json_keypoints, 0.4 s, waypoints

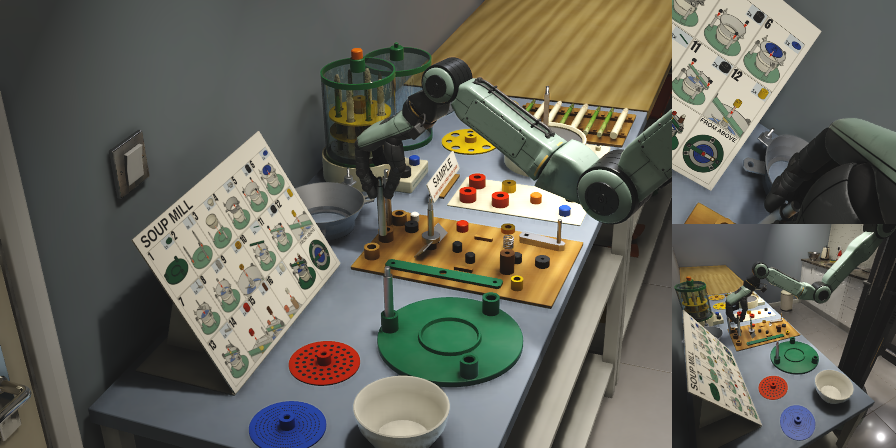R 775 -67 149, 2 0 -100, 100 0 2, 6, tips 19 42 149, 31 69 151, 8 67 150, -14 50 72. Base. Camera -66 1457 1059, 46 -74 -49, -87 -50 -6
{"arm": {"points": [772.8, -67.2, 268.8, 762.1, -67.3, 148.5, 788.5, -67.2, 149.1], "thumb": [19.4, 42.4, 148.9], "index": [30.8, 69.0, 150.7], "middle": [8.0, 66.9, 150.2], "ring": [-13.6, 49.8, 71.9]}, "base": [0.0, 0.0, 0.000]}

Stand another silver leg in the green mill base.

{"arm": {"points": [699.8, 1.0, 280.5, 691.6, 1.1, 160.4, 711.6, 1.1, 160.6], "thumb": [20.3, 48.7, 147.1], "index": [29.9, 65.0, 149.1], "middle": [7.8, 64.3, 149.1], "ring": [-13.6, 50.7, 70.4]}, "base": [-0.1, 0.0, 0.000]}
